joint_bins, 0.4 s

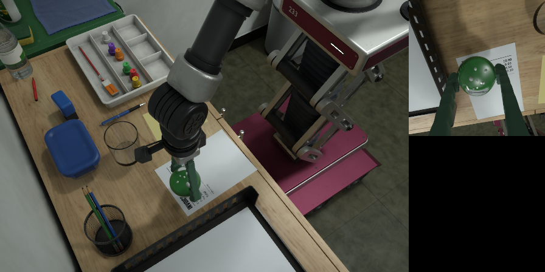R joints -18 60 -4 80 5 40 12, 629 166 75, -1 0 -100, -1 -100 0, 67. Torso joints 291. Camera 785 486 799, -29 -46 -84, -84 54 0

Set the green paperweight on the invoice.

127 134 129 141 129 109 128 153 128
